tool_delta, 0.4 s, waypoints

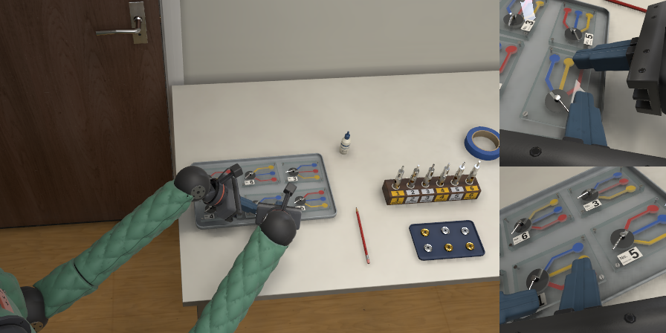R 139 1375 971, 9 64 77, 99 1 -12, 0. L 75 1369 956, 77 63 11, 14 0 -99, 0. Camera 1405, 3 78 63, 100 -4 0

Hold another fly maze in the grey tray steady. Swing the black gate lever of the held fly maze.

R497500502500501499500 L493493497501500499501
